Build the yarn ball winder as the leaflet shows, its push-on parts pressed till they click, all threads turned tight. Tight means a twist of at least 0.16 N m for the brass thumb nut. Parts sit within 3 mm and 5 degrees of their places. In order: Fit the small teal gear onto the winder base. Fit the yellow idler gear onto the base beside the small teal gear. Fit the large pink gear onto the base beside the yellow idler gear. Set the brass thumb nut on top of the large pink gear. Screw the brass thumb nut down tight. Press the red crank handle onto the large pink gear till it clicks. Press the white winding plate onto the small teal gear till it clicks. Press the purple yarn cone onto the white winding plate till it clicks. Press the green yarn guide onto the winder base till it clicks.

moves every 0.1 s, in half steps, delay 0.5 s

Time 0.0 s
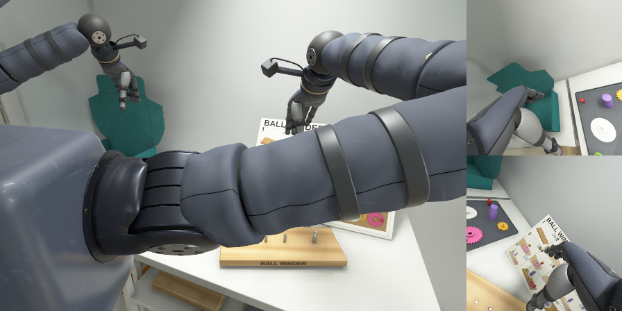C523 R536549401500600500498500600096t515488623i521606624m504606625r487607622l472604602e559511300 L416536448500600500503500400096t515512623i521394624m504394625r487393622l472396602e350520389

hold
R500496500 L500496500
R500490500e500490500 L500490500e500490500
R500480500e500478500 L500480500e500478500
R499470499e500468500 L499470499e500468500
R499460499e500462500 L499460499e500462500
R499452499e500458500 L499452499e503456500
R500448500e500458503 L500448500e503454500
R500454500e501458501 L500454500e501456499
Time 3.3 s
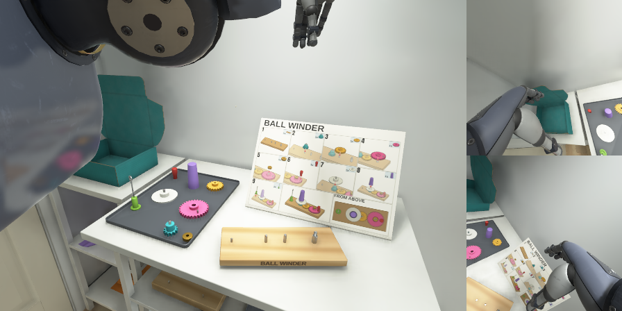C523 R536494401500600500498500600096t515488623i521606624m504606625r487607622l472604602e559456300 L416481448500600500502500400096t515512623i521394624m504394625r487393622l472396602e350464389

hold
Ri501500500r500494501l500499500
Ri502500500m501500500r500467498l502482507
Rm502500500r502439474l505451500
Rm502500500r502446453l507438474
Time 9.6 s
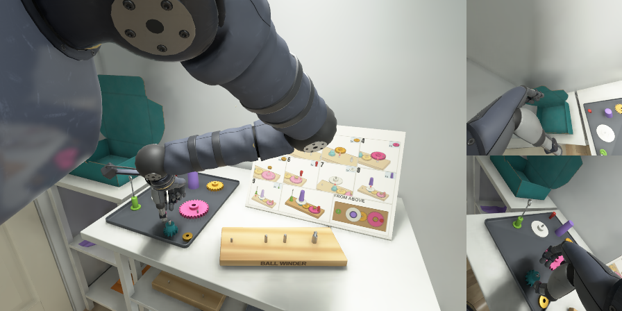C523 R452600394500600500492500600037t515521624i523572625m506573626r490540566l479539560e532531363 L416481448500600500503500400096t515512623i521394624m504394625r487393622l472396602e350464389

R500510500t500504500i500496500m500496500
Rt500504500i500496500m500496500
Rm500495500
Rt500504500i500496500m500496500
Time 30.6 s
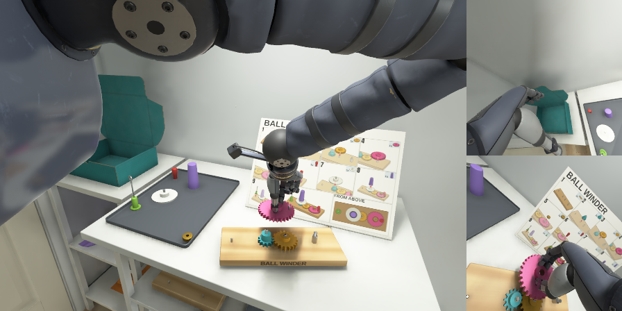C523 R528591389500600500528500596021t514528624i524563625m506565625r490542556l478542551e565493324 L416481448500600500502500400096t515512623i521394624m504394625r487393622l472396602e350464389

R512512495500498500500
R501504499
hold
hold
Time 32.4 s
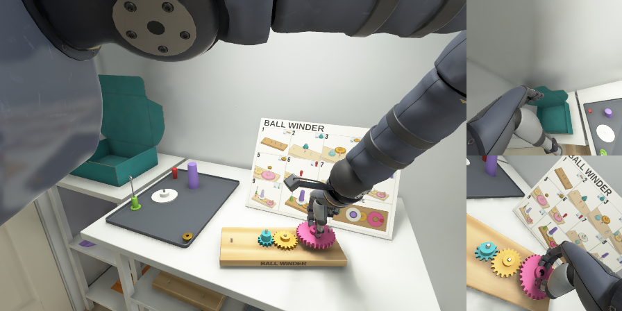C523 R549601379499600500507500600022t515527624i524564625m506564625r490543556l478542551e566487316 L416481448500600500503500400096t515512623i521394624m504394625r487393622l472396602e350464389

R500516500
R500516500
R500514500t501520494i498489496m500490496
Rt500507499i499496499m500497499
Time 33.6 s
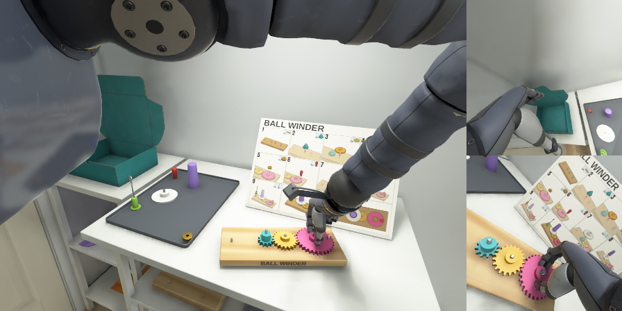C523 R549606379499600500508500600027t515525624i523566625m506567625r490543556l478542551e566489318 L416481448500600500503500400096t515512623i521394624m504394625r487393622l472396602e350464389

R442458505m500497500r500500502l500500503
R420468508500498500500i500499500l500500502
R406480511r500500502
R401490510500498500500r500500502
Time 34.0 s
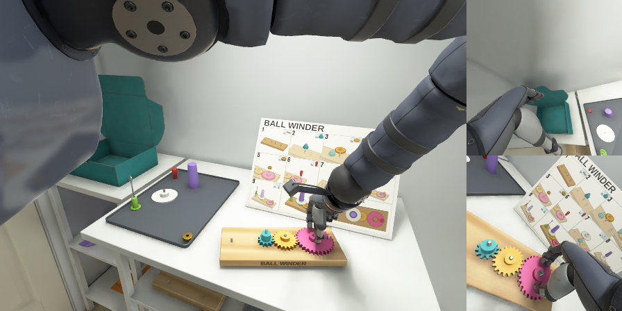C523 R548601379499600500508500600039t515520624i523573625m506573625r490541561l478540554e566486316 L416481448500600500503500400096t515512623i521394624m504394625r487393622l472396602e350464389

R401496510500498500500r500500502l500500501
R401498510500498500500r500500502
R402502509500498500500e489548562
R402504509r500499501
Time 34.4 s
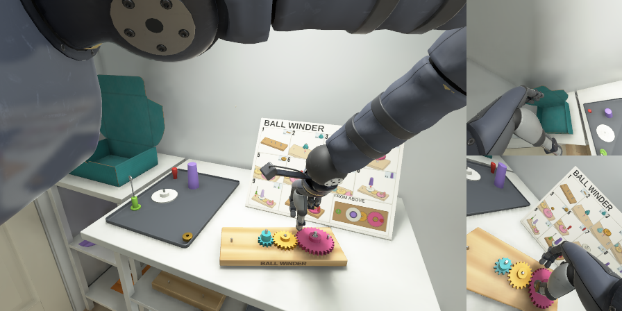C523 R535594381500600500507500600033t515523624i523570625m506570625r490541562l478540558e566485315 L416481448500600500503500400096t515512623i521394624m504394625r487393622l472396602e350464389

R400506513500498500500r500499501l501499501
R401512510
R402512509500498500500
R402516509
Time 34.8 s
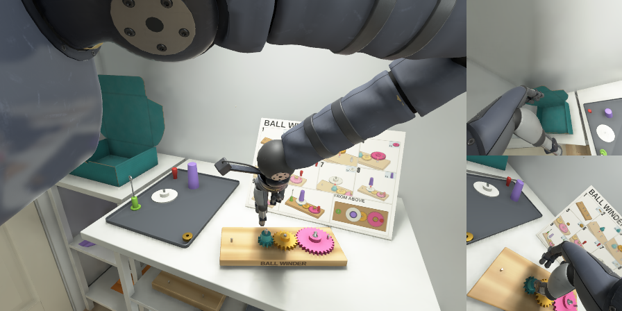C523 R513594383500600500506500600033t515523624i523570625m506570625r490541565l478540559e565493323 L416481448500600500503500400096t515512623i521394624m504394625r487393622l472396602e350464389

R405518509500498500500
R415522508e441558560
R430524507e444546549
R453524505
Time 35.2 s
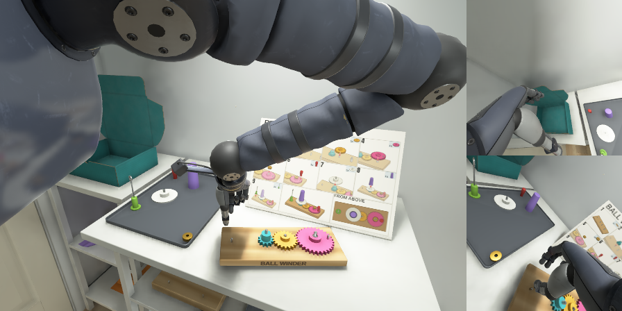C523 R488596385500600500504500600033t515523624i523570625m506570625r490540566l479539560e557510343 L416481448500600500503500400096t515512623i521394624m504394625r487393622l472396602e350464389

R474520502
R490512501
hold
hold
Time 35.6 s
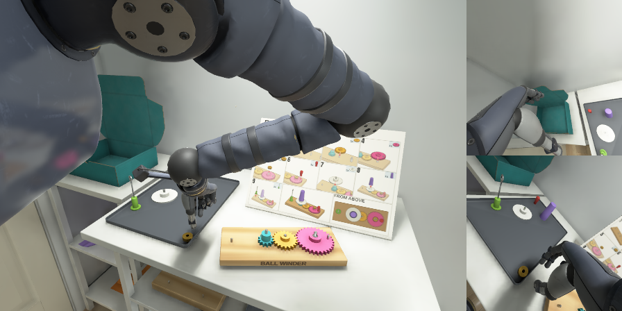C523 R469601387500600500503500600033t515523624i523570625m506570625r490540566l479539560e544523356 L416481448500600500503500400096t515512623i521394624m504394625r487393622l472396602e350464389

hold
hold
hold
hold
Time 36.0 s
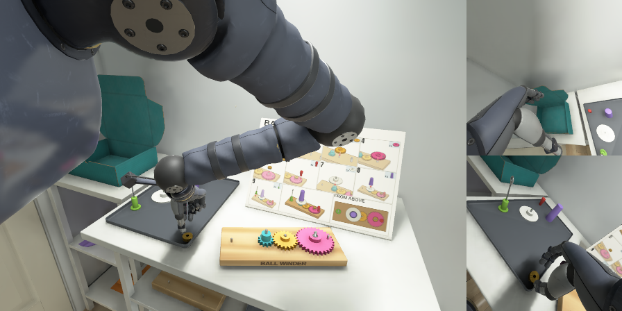C523 R466603387500600500503500600033t515523624i523570625m506570625r490540566l479539560e541526358 L416481448500600500502500400096t515512623i521394624m504394625r487393622l472396602e350464389

R503516500500510500500
R504530502500520500500
R503536503500520500500
R503536503500514500500
R501528501500508500500
R501516501t500504500i500496500m500496500
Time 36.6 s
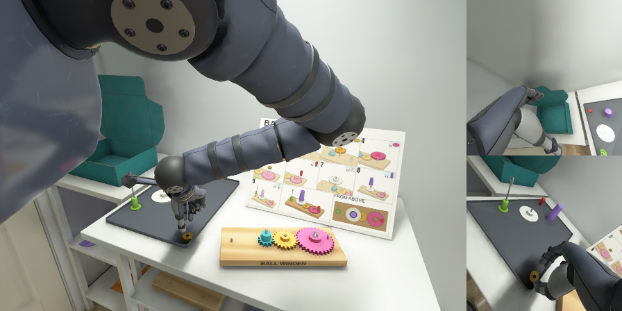C523 R466603387500600500503500600033t515523624i523570625m506570625r490540566l479539560e541526358 L416481448500600500503500400096t515512623i521394624m504394625r487393622l472396602e350464389

R500508500t500505500m500495500
R500504500t499500500i500495500m500495500
R500502500i500495500m500495500
Rt500497500i500495500m500495500
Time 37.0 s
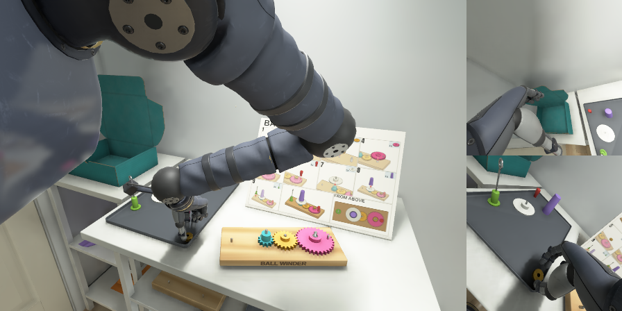C523 R467612388500600500517500599033t515523624i523570625m506570625r490540566l479539560e537532357 L416481448500600500503500400096t515512623i521394624m504394625r487393622l472396602e350464389

R500500500t500499500i500495500m500495500
Ri500495500m500495500e498496507
Ri500495500m500499500
Rt500506499i500499499m500499499
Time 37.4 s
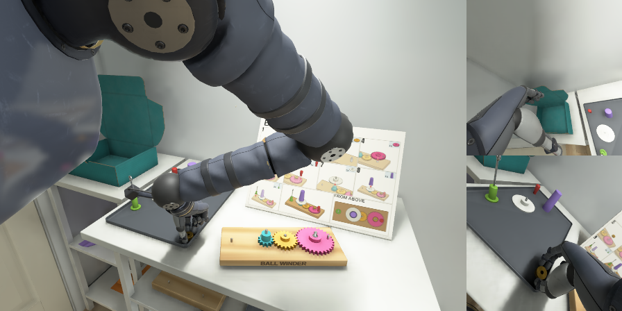C523 R467613388500600500517500598025t515525624i523566625m506565625r490540566l479539560e537533357 L416481448500600500503500400096t515512623i521394624m504394625r487393622l472396602e350464389

R500496500t501513498i499497499m500496498r500500498l500501498
R500482500t502519496i499495498m500493497r500500497l501500497
R503462500t502518495i499492497m500492496r500500497l501500497
R518446499501498499500t501518495i498489496m499490496r500500497l501500497
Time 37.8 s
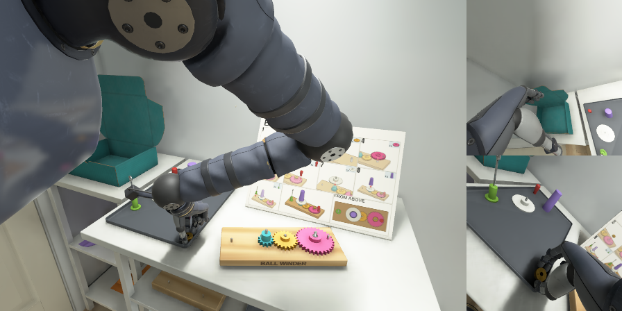C523 R467613388500600500517500598023t515522625i524561626m506560626r490540566l479539560e536533357 L416481448500600500503500400096t515512623i521394624m504394625r487393622l472396602e350464389

R540438496500496500500r500500497
R564442493500496500500i498490497r500500497l500500498e563436468
R584454491500496500500r500500497l500500498e570426452
R595466488500494500500e570420435
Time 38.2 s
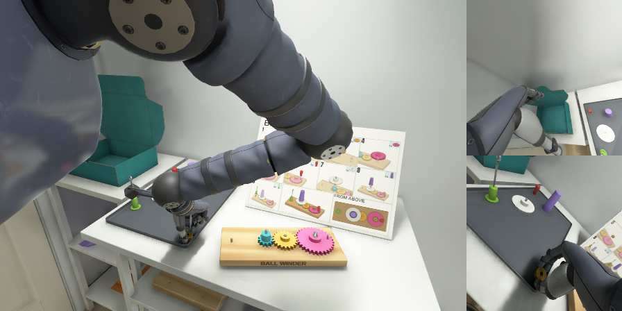C523 R467612388500600500517500598021t515525624i524561626m506560625r490540564l479539558e537532357 L416481448500600500503500400096t515512623i521394624m504394625r487393622l472396602e350464389

R598476488500494500500r500501497l500501498e562422423
R599482490500496500500e551424420
R601486488500496500500e540426419
R601490488500494500500r499501499l500501499e531428419
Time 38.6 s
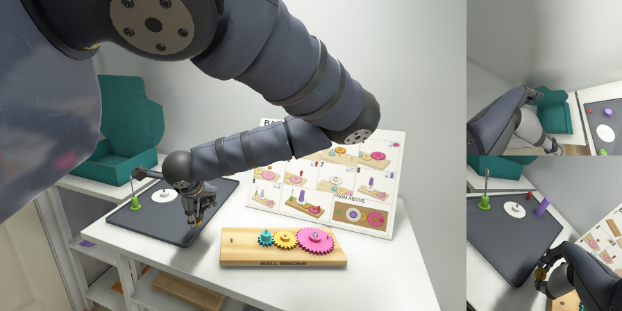C523 R475599388500600500515500599020t515525624i524560625m505560625r490540561l479539555e547522353 L416481448500600500503500400096t515512623i521394624m504394625r487393622l472396602e350464389

R602494490
R602498490500496500500
R601502488500494500500r500502499l500501499
R601506488500494500500
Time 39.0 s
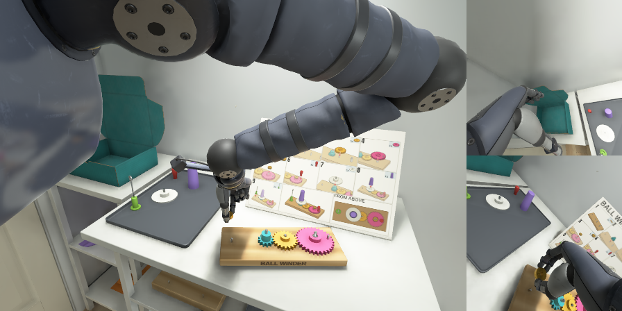C523 R497594385500600500511500599019t515525624i524560625m505559625r490541557l479540552e560505337 L416481448500600500502500400096t515512623i521394624m504394625r487393622l472396602e350464389

R599510490500496500500
R590514491500496500500
R577518492
R551520493500498500500
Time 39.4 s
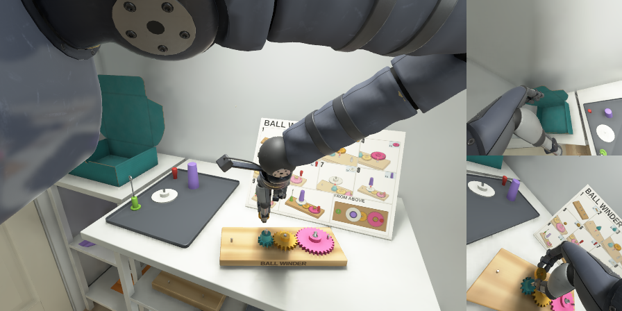C523 R519592383500600500508500600019t515525624i524560625m505559625r490541557l478541551e566491321 L416481448500600500502500400096t515512623i521394624m504394625r487393622l472396602e350464389

R528520495
R511512500
hold
hold
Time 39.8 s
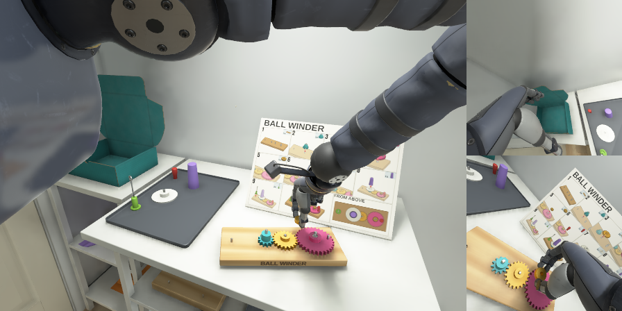C523 R541594381500600500504500600019t515525624i524560625m505559625r490543556l478542551e566484313 L416481448500600500503500400096t515512623i521394624m504394625r487393622l472396602e350464389

hold
hold
hold
hold
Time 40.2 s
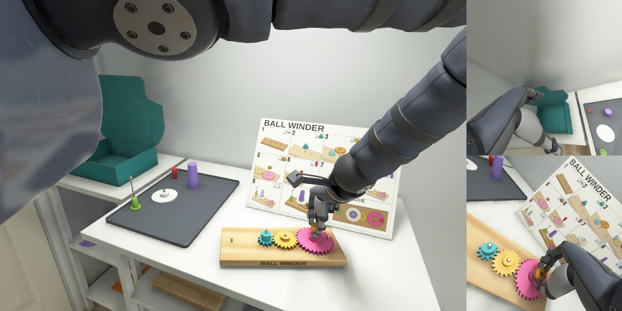C523 R549598380500600500503500600019t515525624i524560625m505559625r490543556l478542551e566484314 L416481448500600500503500400096t515512623i521394624m504394625r487393622l472396602e350464389

hold
R499506499
R499514499
R500516500
R500514500
R500510500
hold
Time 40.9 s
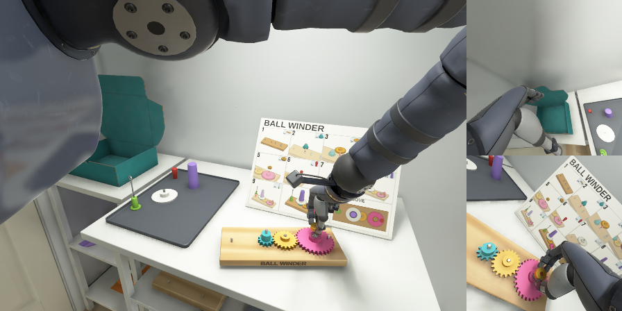C523 R549598380500600500503500600019t515525624i524560625m505559625r490543556l478542551e566485314 L416481448500600500503500400096t515512623i521394624m504394625r487393622l472396602e350464389

hold
hold
R500502503500548500500
R501502501500594500500
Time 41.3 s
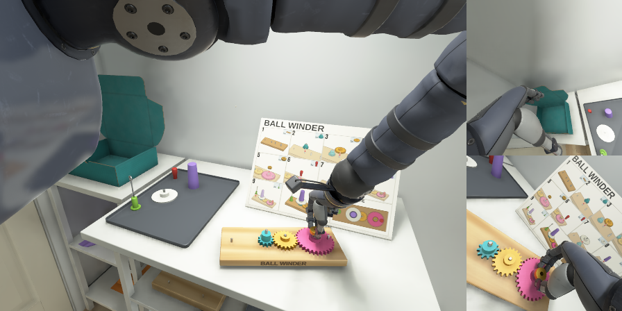C523 R549601380500600500503500600019t515525624i524560626m505560625r490543556l478542551e566486316 L416481448500600500503500400096t515512623i521394624m504394625r487393622l472396602e350464389

R501502499500610500500t502520495m501493497
R501502499500614500500
R501502499497614500500
R500502497497612500500
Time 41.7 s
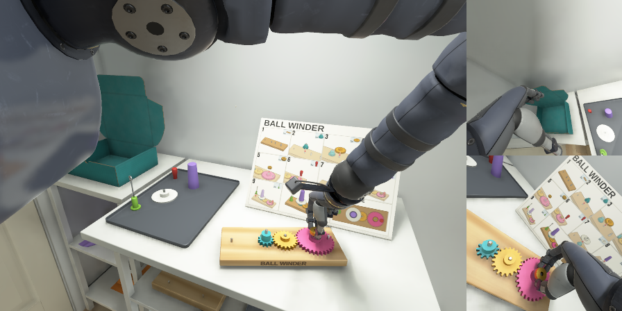C523 R549602380500600500508500600020t515525624i524559625m505559625r490543556l478542551e566487317 L416481448500600500503500400096t515512623i521394624m504394625r487393622l472396602e350464389

R500502497497614500500e483540564
R499502496497606500500t504515497i499494498m499493498
R497502497499568499500t501505499i499498499m500498499
R497502500500528500500t500499500i500501500m500501500
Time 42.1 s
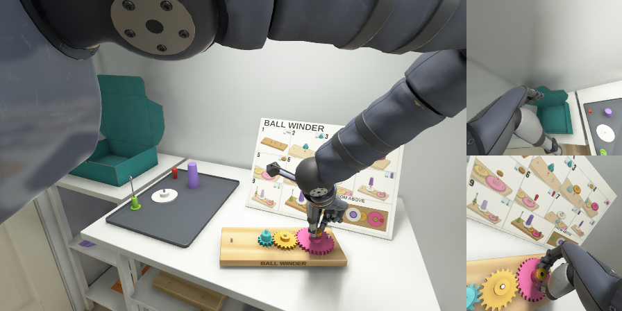C523 R550602380500600501579500561020t512525624i524558625m507560625r490543556l478542551e565495326 L416481448500600500503500400096t515512623i521394624m504394625r487393622l472396602e350464389

R496502498499506501500t500497500i500502500m500502500
R494502500499490501500t500496500i500503500m500503500
R494502500500450500500t500496500i500503500m500503500
R496500498500408500500t501499500i499508499m500508499r500498504l500498504
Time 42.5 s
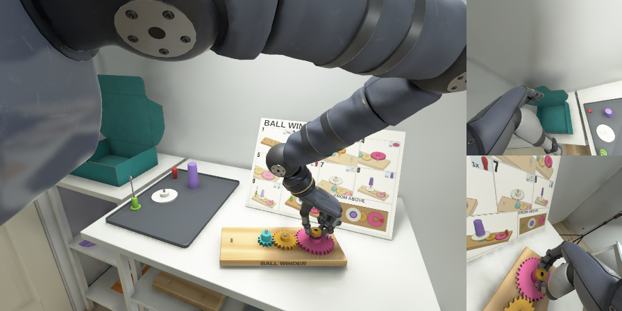C523 R550602379500600500599500488020t512525624i524559625m507561626r490543556l478542551e562501336 L416481448500600500503500400096t515512623i521394624m504394625r487393622l472396602e350464389

R497498497500392500500t502502500i499509499m500507499r500499504l500499503
R499498499501388501500t503503500i500506500r500498507l501498506
R500498500501388501500i500501500m499500500r500500504l500500503
R500500497501388499500t501505500i500498500m499496500r500499506l501499505
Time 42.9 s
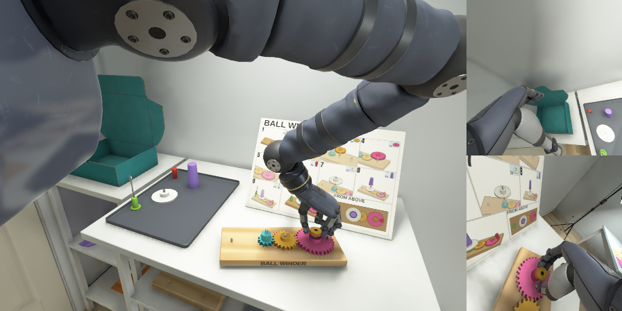C523 R549602379500600500600500490027t512521624i524563626m507565626r490543556l478542551e562501335 L416481448500600500503500400096t515512623i521394624m504394625r487393622l472396602e350464389

R501500499503392500500t501510500i500489500m500489500
R503498500501400501500t501504499i500499500m500499499r500499502
R503498497500434500500t500499500i500498500m500497500
Rt499500500i500499500m500499500
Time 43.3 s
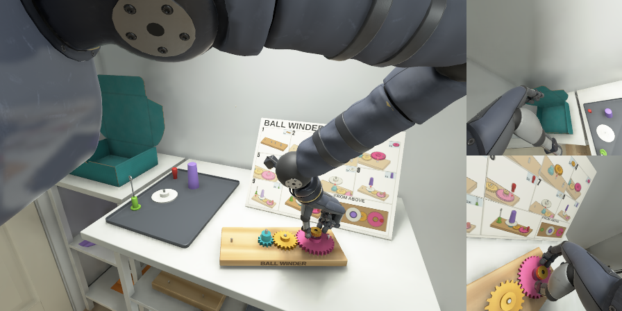C523 R549602379500600500582500558034t514522624i523571625m507571625r490541561l478540555e565495325 L416481448500600500503500400096t515512623i521394624m504394625r487393622l472396602e350464389

R501498504501530501500t500507499i500495499m500495499r500500499l500500499
R501498504501576501500t501513497i499493499m500493498r500500497l500500497
R500500500500600500500t502518495i499492498m500492497
R500500500499610499500i499494498r500500497l501500497
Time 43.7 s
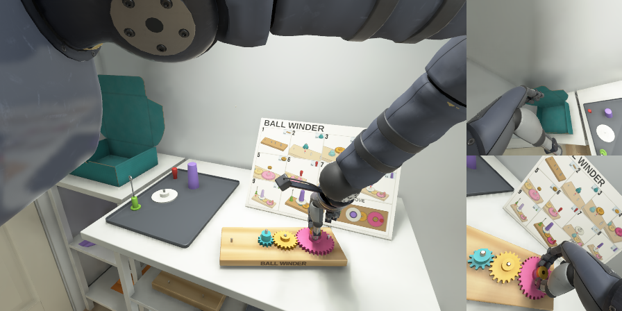C523 R548602379500600500514500599023t516527624i524565625m506566625r490540566l479539559e566487317 L416481448500600500503500400096t515512623i521394624m504394625r487393622l472396602e350464389

R500500500497614500500t502517495i499492498m500492497r500500497l501501498e492542556
R500500500499614501500l501501498
R500500500499612499500r500500497l500500498
R500500500499612499500t503516496i498493498m499492497l500500498
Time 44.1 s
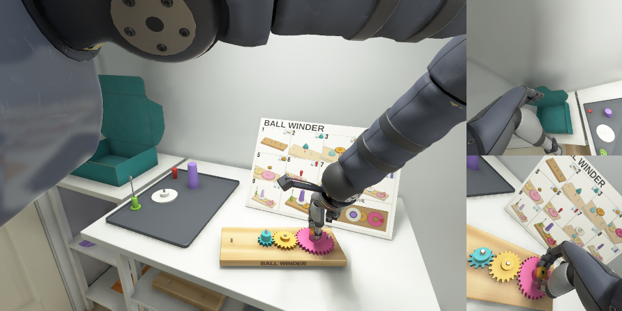C523 R549602379499600501539499592021t515528624i524564625m506564625r490540564l479539558e566489319 L416481448500600500503500400096t515512623i521394624m504394625r487393622l472396602e350464389

R499500501499586499500t501508498i499497499m500496499r500500499l500500499
R497500500499542499500t499500500i500500499m500501500r500500502l500500501
Rt500498500i500501500m500502500r500500502
R500500500500498500500t500497500i500502500m500502500
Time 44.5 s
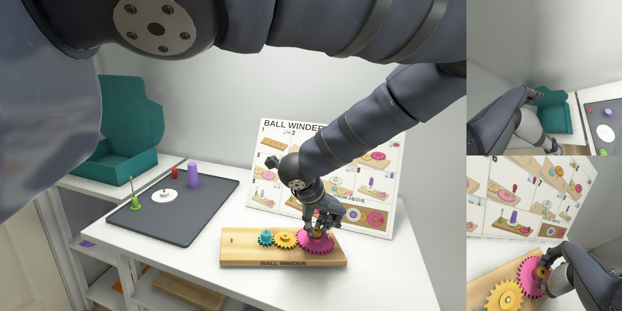C523 R549602379499600501595501531020t515529624i524564625m507564625r490540561l479540555e563498331 L416481448500600500502500400096t515512623i521394624m504394625r487393622l472396602e350464389

R500500500500466500500t500496500i500503500m500503500
R501500499500422500500
R500500497500396500500t500499500i500503500l501500501
R500498497500388500500r500500502l500500502
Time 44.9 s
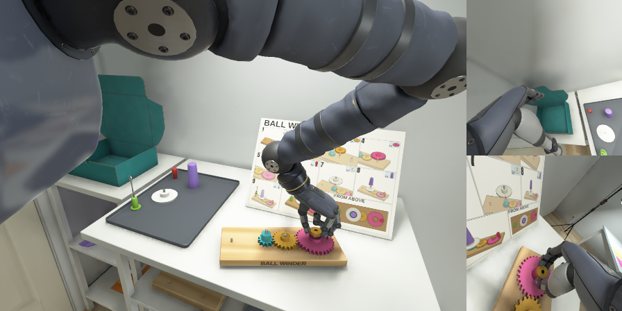C523 R549602379501600500598500482023t514528624i524565625m507566625r490540560l479540554e561502337 L416481448500600500503500400096t515512623i521394624m504394625r487393622l472396602e350464389

R500498497501388501500l500499503
R500498500501388501500t501501500i499500500m500499500r500500504l500499504
R501498501500390500500t501505500i499495500m500495500
R500498500501394499500
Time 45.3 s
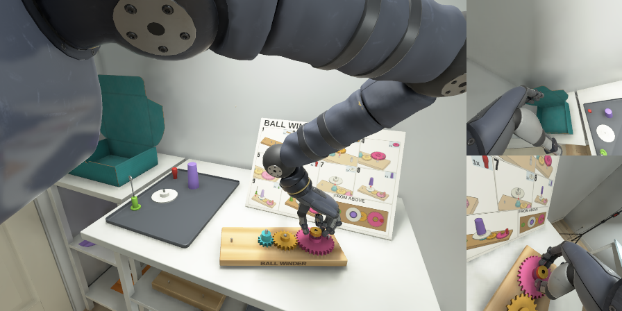C523 R549602379500600500599500510029t514524624i524568625m507569625r490540561l479540555e563500333 L416481448500600500503500400096t515512623i521394624m504394625r487393622l472396602e350464389

R500500497501416501500t500504500i500495500m500495500
R504500496499458501500t499499500i500495500
R504500499500488500500i500495500m500499500
R500500500t500506498i500497499m499496498
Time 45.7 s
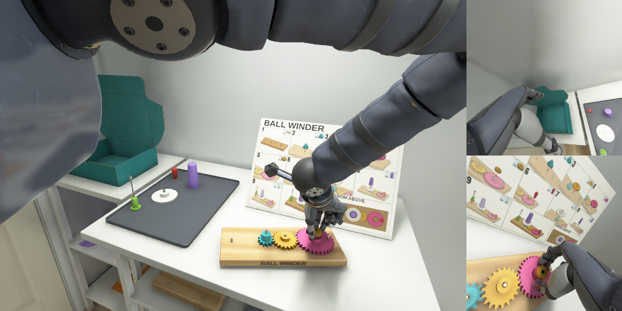C523 R549602379500600500558500581030t515525624i524570625m507569625r490540564l479539558e566491321 L416481448500600500502500400096t515512623i521394624m504394625r487393622l472396602e350464389

Rt501514497i499495498m499493497r500501498l500500498
R499500499500518500500t501516496i499494498m500492497r500500497l501500497
R499500501501554501500t501511497i499495498m500494498
R499500501500582500500r500500497l501501497
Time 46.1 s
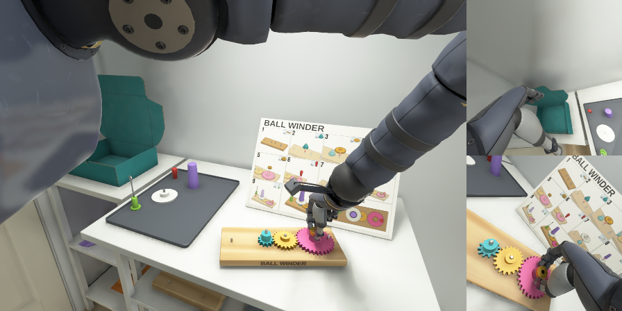C523 R549602379500600500503500600023t515526625i524564626m507565626r490540566l479539559e566486316 L416481448500600500503500400096t515512623i521394624m504394625r487393622l472396602e350464389

R499500501500598500500t502512497i499494498m500493497r500500497
R499500499499608501500t502515496m500492497l500500498
R499500499497612500500t503516496i499493498r500500497l500500498
R497500500499612499500l500500498
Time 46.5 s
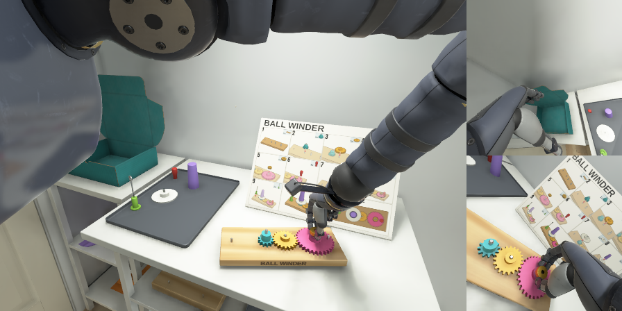C523 R549602379500600501513500599020t515529624i524564625m506564625r491540563l479539557e566487317 L416481448500600500503500400096t515512623i521394624m504394625r487393622l472396602e350464389

R497500500499612499500i498492498r499501497l500501498
R499500501500608500500t501512496i499494498m499493497r500501499e482536557
R497500500500572500500t500505499i499497499m500497499r500500501l500500501
R497500500499530499500t499499500i500500499m500501500
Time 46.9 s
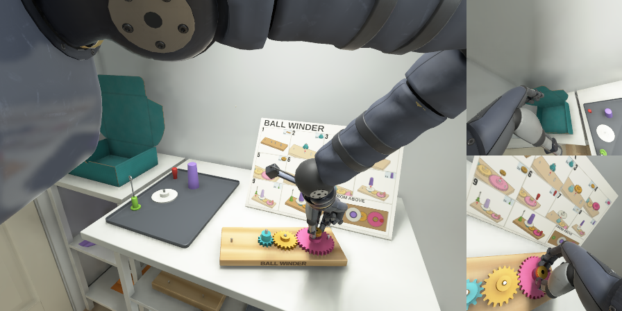C523 R549602379499600501578500563020t515529624i524564625m507564625r491540560l479539554e565495325 L416481448500600500503500400096t515512623i521394624m504394625r487393622l472396602e350464389

Rt500498500i500502500m500502500
R499500499500492500500t500497500i500503500m500503500
R500500500500454500500t500496500i500503500m500503500
R500498500500412500500t500497500
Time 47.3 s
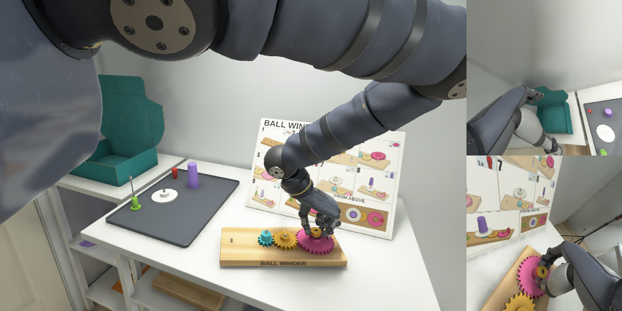C523 R549602379500600501600500495020t516529624i524564625m506564625r490541558l479540552e562502334 L416481448500600500503500400096t515512623i521394624m504394625r487393622l472396602e350464389

R501498499500392500500r500500501
R501498499501388501500r500500502l500499502
R500498500501388501500l501498503
R499498499500388500500t500503501i499498501m500496500r499500506l500499505
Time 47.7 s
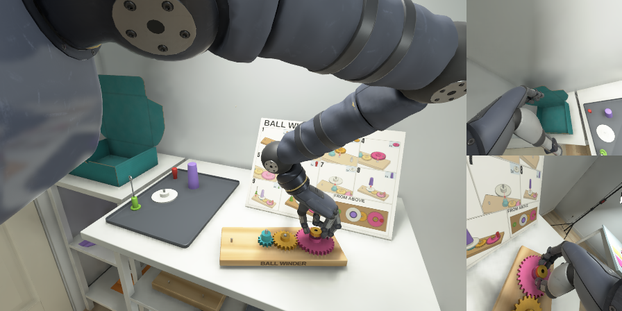C523 R548602379500600500599500489026t515527624i524567625m506568625r491540559l479540554e562502334 L416481448500600500503500400096t515512623i521394624m504394625r487393622l472396602e350464389

R500500500501394499500t500504501i499496501m500494500l500500504
R501500499503404500500t500505500i500495500
R503500497500426500500t500501500i500493500
R503500497499464501500t500507498i500497499m500497498
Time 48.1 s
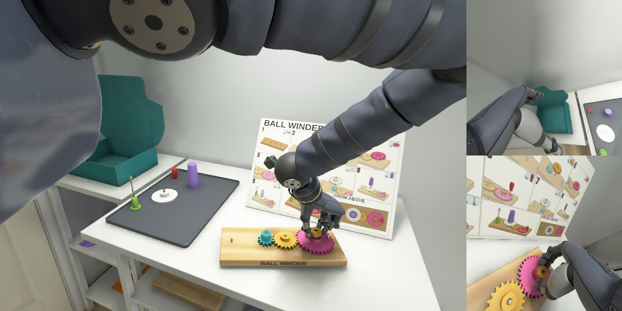C523 R549602379500600500583500555030t515524624i524569625m506569626r491540560l479540554e565495325 L416481448500600500503500400096t515512623i521394624m504394625r487393622l472396602e350464389

R500498500500508503500t501513496i499495498m500494497r500501498l501501498
R499498501501552501500t501518494i498492497m500491496r500500497
R499498501500582500500t501517495l501500497
R499498501499598499500t502517495r500500497l501500497
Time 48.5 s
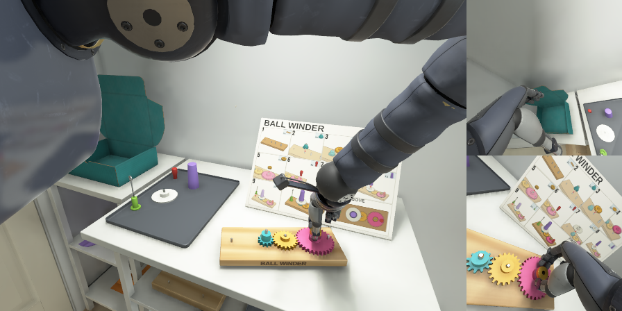C523 R548602379500600501519499598024t515527625i524565626m506565626r490540566l478539559e566487317 L416481448500600500503500400096t515512623i521394624m504394625r487393622l472396602e350464389

R499500501499608499500m499491497r500500497
R500498500500612500500r500500497l500500498
R500498500500612500500r500501497l500500498e487546556
R500500500499614499500
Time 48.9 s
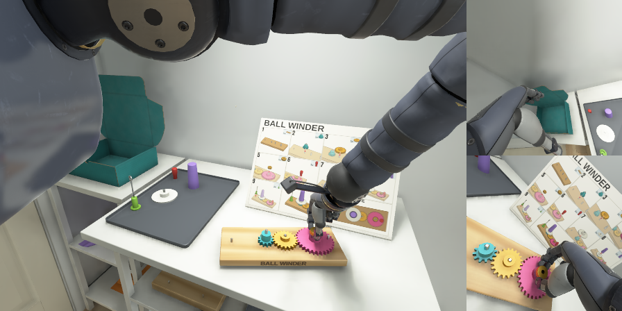C523 R549602379499600501521500598020t514529624i524564625m507565625r490541564l479540558e566487317 L416481448500600500503500400096t515512623i521394624m504394625r487393622l472396602e350464389

R499498499497608500500t502511497i499495498m500494498r500500498l500500498
R499498499497572500500t501504499i500498499m500498499r500499500l501500500
R497500500499530499500t500499500i500501500m500501500r500499501l500500501
R499498499500506500500t499498500i500502500m500502500r500500502
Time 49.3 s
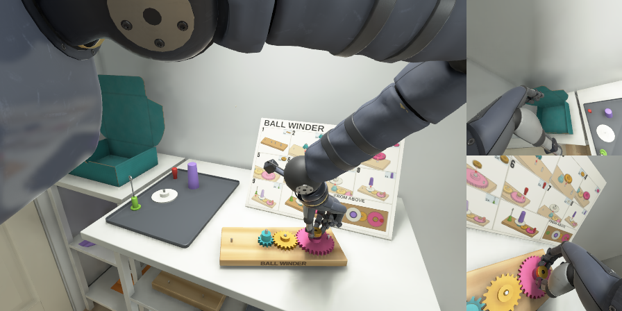C523 R549602379499600501584500554020t514529624i524564625m506565625r490540561l479540555e565495324 L416481448500600500503500400096t515512623i521394624m504394625r487393622l472396602e350464389

R499498499500492500500t500497500i500503500m500503500
R499500499500452500500t500496500i500503500m500503500
R500500500500410500500t500497500
R501498499500392500500i500502500r500500501l501500501
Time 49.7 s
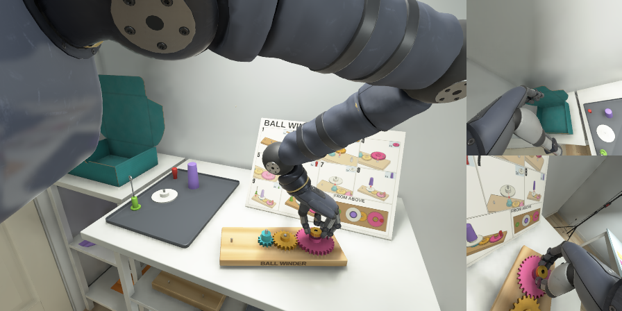C523 R549602379500600500598500482021t515529624i524565625m506565625r490540559l479539553e561504335 L416481448500600500503500400096t515512623i521394624m504394625r487393622l472396602e350464389

R500498497500388500500r500500502l500500503
R499498499501388501500r500500504
R500498500501388501500t501503500i500497500m500496500r500500505l500500504
R501500499501394499500t501504500i500495500m500494500
